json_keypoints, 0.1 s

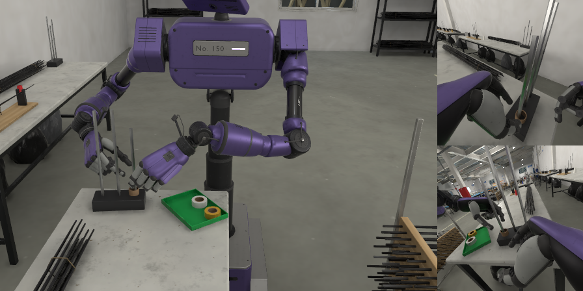R 377 -445 94, 7 79 -60, 100 -9 0, 51, tips 26 28 217, 26 135 220, 11 76 130, -17 70 116, -37 68 104. L 572 -328 127, -34 -51 -79, -83 56 0, 34, tips 26 -40 218, 27 -124 220, 10 -76 129, -17 -70 116, -37 -68 104. Camera 2173 21 978, -92 -1 -39, -2 100 1
{"right": {"points": [368.3, -539.7, 166.5, 341.8, -441.4, 93.8, 412.5, -447.7, 94.0], "thumb": [26.4, 28.4, 217.3], "index": [26.2, 135.1, 219.5], "middle": [11.1, 76.0, 129.8], "ring": [-17.2, 70.2, 115.7], "little": [-37.1, 68.5, 104.2]}, "left": {"points": [612.5, -266.2, 221.6, 549.2, -312.8, 127.1, 593.8, -342.9, 127.3], "thumb": [26.0, -39.8, 217.9], "index": [27.0, -124.0, 220.0], "middle": [10.5, -75.7, 129.4], "ring": [-17.1, -69.9, 115.6], "little": [-37.0, -68.2, 104.1]}}

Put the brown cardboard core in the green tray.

{"right": {"points": [368.3, -539.7, 166.5, 341.9, -441.3, 93.8, 412.3, -447.7, 94.1], "thumb": [26.4, 28.2, 217.3], "index": [26.9, 134.7, 219.5], "middle": [11.0, 76.1, 129.4], "ring": [-17.3, 70.1, 115.8], "little": [-36.7, 68.9, 103.7]}, "left": {"points": [606.4, -275.7, 208.0, 543.1, -322.4, 113.5, 587.6, -352.3, 113.7], "thumb": [26.0, -39.9, 217.9], "index": [26.4, -123.9, 219.9], "middle": [10.3, -76.0, 129.7], "ring": [-17.2, -70.0, 115.2], "little": [-37.3, -68.2, 104.5]}}
